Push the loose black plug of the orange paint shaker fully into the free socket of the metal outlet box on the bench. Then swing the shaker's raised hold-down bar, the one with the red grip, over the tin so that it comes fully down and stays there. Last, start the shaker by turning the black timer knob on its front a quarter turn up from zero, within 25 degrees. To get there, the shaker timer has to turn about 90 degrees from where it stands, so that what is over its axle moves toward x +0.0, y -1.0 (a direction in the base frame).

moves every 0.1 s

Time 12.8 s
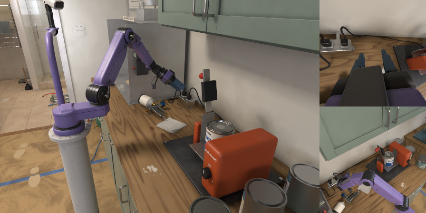C525 R533605539580559489525450417051e461527502

R496481463482503492500
R497481463482504492500
R498481463482504492503
R498482463483503493500
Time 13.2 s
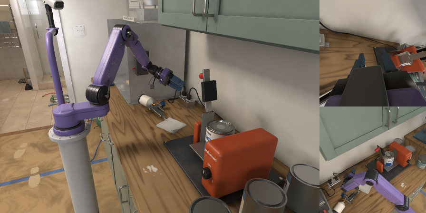C525 R531596522585543471515427433051e459524498

R498482463483503493500
R498482463482503492504
R498481464482503492500
R499481465483503492500
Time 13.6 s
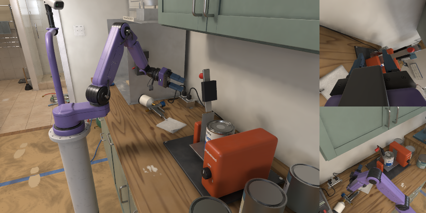C525 R530588506588524459503411455055e458521494

R500481464483504492500
R500481464483504492500
R501480464483503492500
R502480464482503493503
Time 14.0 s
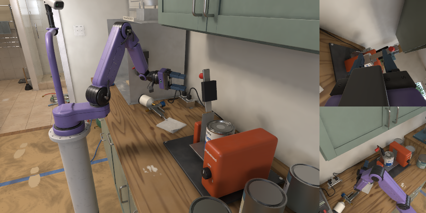C525 R531579490587501451490403480055e461520490

R504480465482503493500
R507479464483503492500
R513478463483503492500
R519478464484503493500
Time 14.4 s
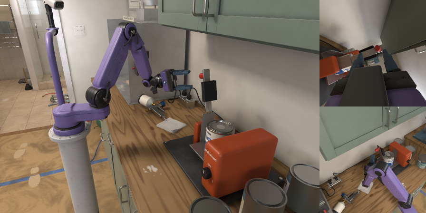C525 R535570474584478450479403507058e466521483

R526481470488502494500
R529485478492502496500
R523490486496501498500
R515494491
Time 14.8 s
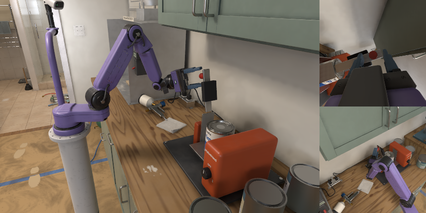C525 R546564465582469451474405517058e473522475

R508497496
hold
hold
R499501500500500500460
R499500500500500500460
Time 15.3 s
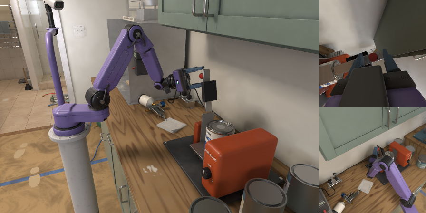C525 R547563465582469451474405517058e474522473

R500500500500500500460
R500500500500500500460
R500501500500500501476
hold
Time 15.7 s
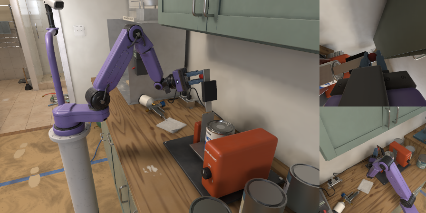C525 R547563465582469452474405517023e474522473

hold
hold
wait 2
R502499495505500502500
R504496489510500504500
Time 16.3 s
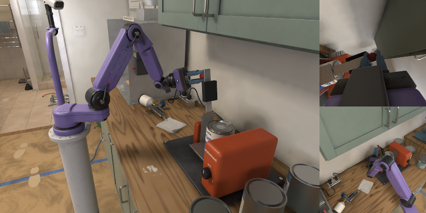C525 R548562463582472450476404513023e473521472

R507494482514500506500
R508495479516500507500
R509496477517500507500
R509497477517500507500
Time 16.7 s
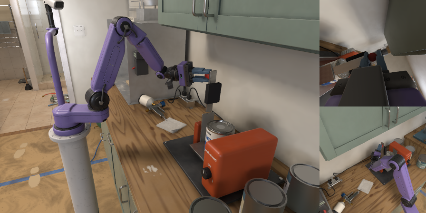C525 R551560454584494446486402488023e465514463

R509499477517500507500
R509501477517500507500
R509503478517500507500
R509504478516500507500
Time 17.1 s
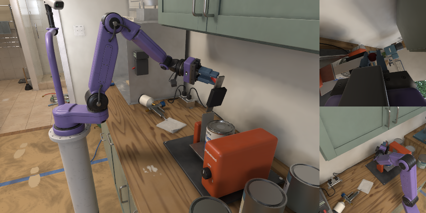C525 R555561444583518448497408462023e458511453

R509506478516500507500
R508508478516500507500
R508510479517500507500
R508511479517500507500
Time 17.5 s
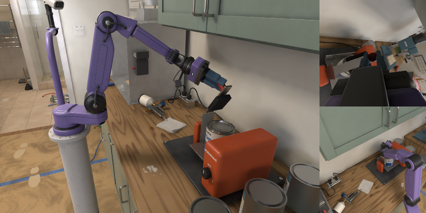C525 R559565434580541456506421438023e456510446

R507513481516500507500
R507514482516500506500
R507516482516500507500
R507517484516500507500
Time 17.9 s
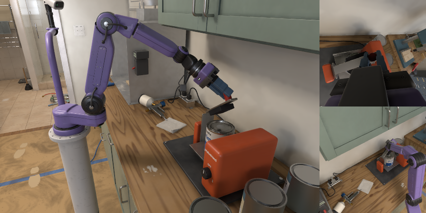C525 R562571426574559470514442420023e458510440

R506517486515500506500
R505517487515500506500
R505517488514501506500
R505518489514501506500
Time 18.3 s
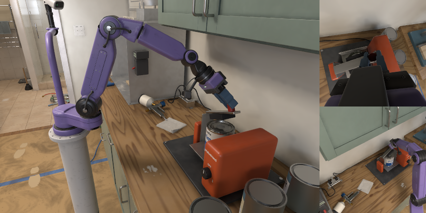C525 R565579421568572485519464409023e462513431

R504520490515501506500
R503522490516501506500
R503521492515501506500e514510484
R502518494513501505500e513508490
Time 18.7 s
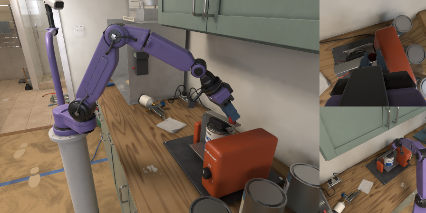C525 R566588417561579504521489403023e468518422

R502514496510501504500e510506493
R501511497507501503500e508505494
R501505498504500501500e504503497
R500503499
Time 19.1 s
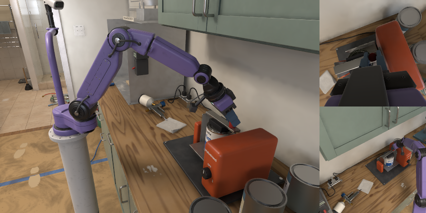C525 R566592417558581511521499402023e472520420

hold
hold
R500501499501500501533
R500500500
R500500500501500500500
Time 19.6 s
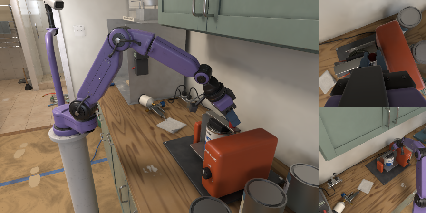C525 R566592417558581511521499402023e472520420

hold
hold
hold
hold
hold
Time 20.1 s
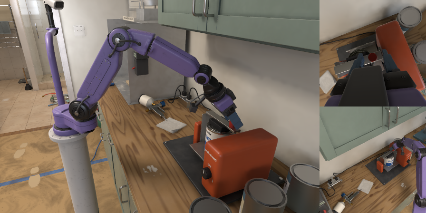C525 R566592417558581512521500402056e472520419

R494491499502501499500
R486482497505502498500e484488501
R478476492510503496500e474484500
R471476487513503494500e469484496
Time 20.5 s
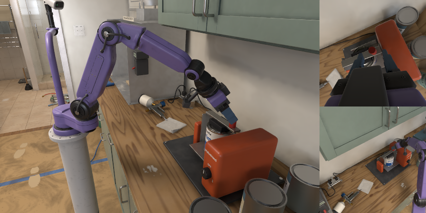C525 R559584414562576519517510402056e465516419

R468485479515504493500e470488491
R468495475516505493500e477493489
R470503472516505493500e485497487
R471508470516504493503e492500485
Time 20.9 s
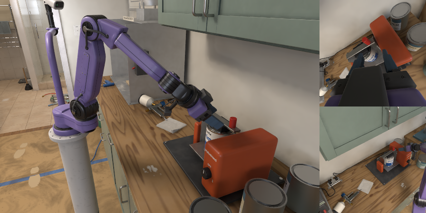C525 R545582403571563531513531406056e454512415

R471512469516504493500e498503482
R472514469516505492500e503507478
R474516470516505492500e506510473
R476518472516504493500e507515469
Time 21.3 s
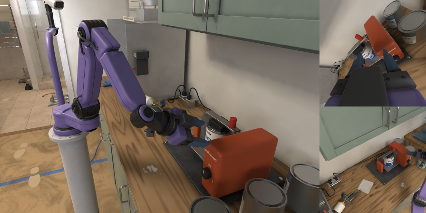C525 R533589390580545539511553416059e455515405

R478521474516504493500e508519465
R481524478516505493500
R485528482515505493500
R489531486515505493500
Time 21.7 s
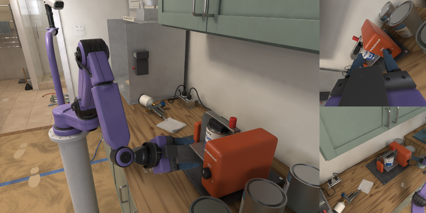C525 R525600381587526541513570430059e458525388

R494536492516505493500
R500539497516504493500
R508539502516504493500
R516536506515504494500
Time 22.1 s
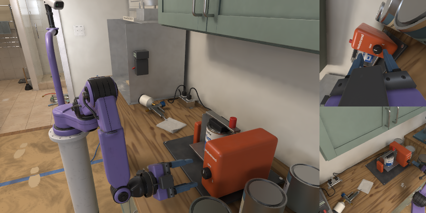C525 R527616380592505539518584448059e464545373

R524523510510503496500
R528509511505502498500
R523502510
R515500506
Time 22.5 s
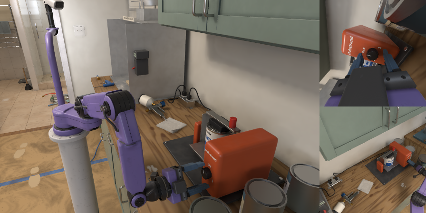C525 R537621384593499537519587454059e474555375

R507500503
hold
R500500500
R500500500500500500460
R500500500500500500460
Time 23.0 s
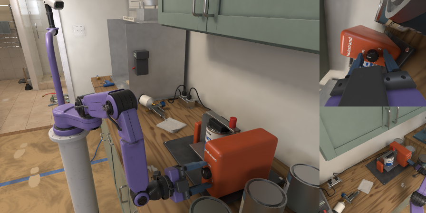C525 R538621384593500537519587454059e476555376

R500500500500500500460
hold
R500501499500500501466
hold
hold
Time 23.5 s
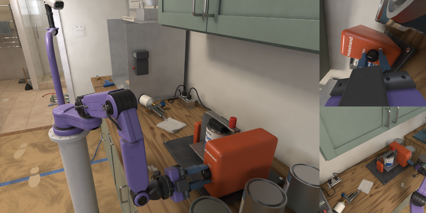C525 R538620385593499538519587454034e475555376

hold
R500501500507501503500
R500500500516501507500
R500500500530500513500
